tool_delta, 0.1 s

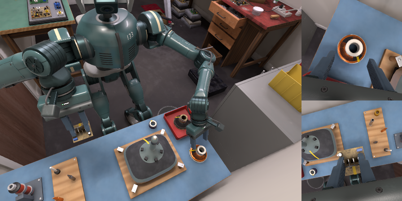R -168 430 201, 15 94 -31, -90 0 -43, 27. L 274 679 273, 25 91 -34, -81 0 -59, 66. Base. Camera 763, 6 81 59, 100 -8 0

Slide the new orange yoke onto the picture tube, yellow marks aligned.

R500500500500500500474 L511503505502501498500
